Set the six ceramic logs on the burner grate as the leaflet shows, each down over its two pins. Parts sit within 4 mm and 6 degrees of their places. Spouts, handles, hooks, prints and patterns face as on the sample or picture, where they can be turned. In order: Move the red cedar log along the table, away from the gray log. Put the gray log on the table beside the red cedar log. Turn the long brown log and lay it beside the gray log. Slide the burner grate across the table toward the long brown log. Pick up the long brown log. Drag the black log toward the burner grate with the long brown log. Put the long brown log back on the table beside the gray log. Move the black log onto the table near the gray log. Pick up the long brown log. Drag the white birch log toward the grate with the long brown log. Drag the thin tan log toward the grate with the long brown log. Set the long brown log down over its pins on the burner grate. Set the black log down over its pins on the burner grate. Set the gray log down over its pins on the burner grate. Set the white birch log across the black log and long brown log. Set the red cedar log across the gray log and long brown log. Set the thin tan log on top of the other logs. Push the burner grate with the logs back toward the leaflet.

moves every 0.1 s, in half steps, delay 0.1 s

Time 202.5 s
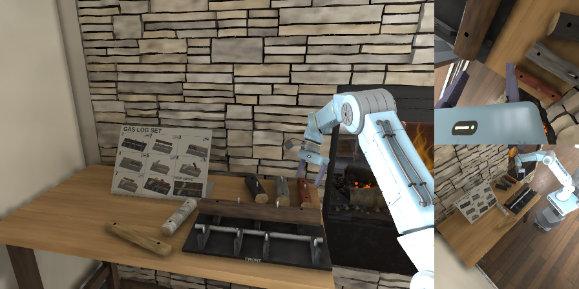C519 R569618486466592478445500584072e587545421

R470498529523472492500
R467498529523472492500
R469502530523474492500
R468502528520474493500
R465502528521472491500
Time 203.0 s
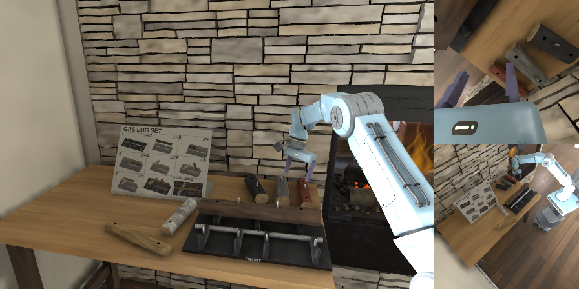C519 R560618494477597491425489565072e581547421

R464502530521472491500
R463502529521472491500
R463504529521472491500
R459504527521472491500
R459504527521472491500
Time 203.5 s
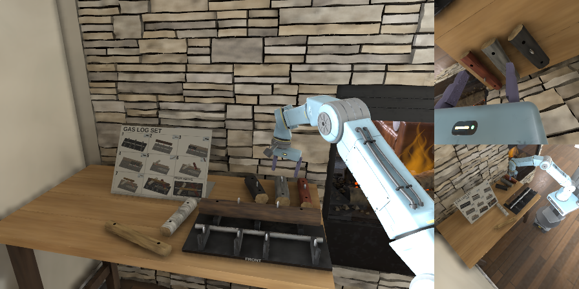C519 R550619503487599505409485539072e574551422

R458508529521472491500
R458512529522472490500
R456510528522474490500
R456512528522474490500
R457520531522474490500
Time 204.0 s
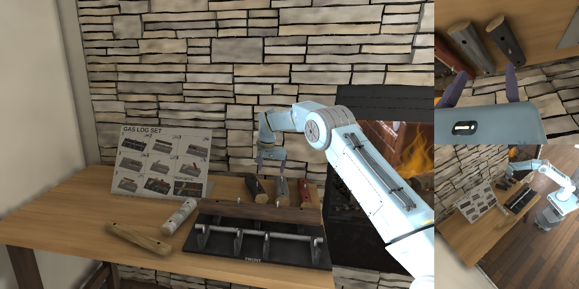C519 R538621510492597522401489511072e566555423

R459526532522474490500
R461534533522476490500
R471548530519482490500
R484560523516488493500
R495552513
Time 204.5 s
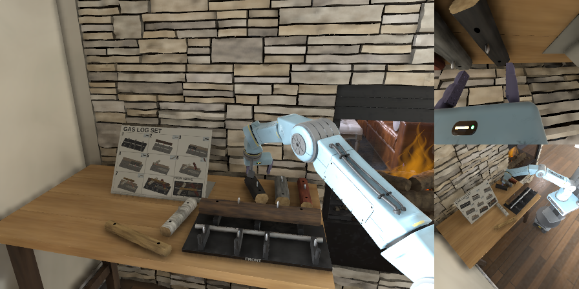C519 R528631519495592539401500488072e559564425

R499534502
R501518498
R501506498
hold
hold
hold
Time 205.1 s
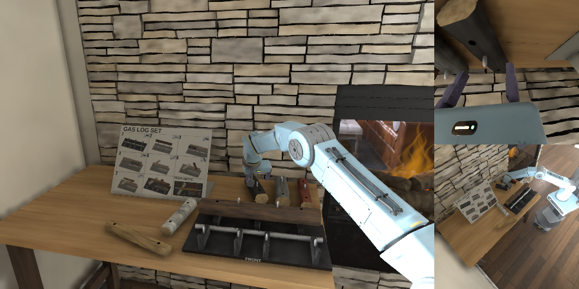C519 R528638520495591541401500488072e558567426

hold
hold
R500502500
hold
R500502500
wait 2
R500510504500498500500
R501520510
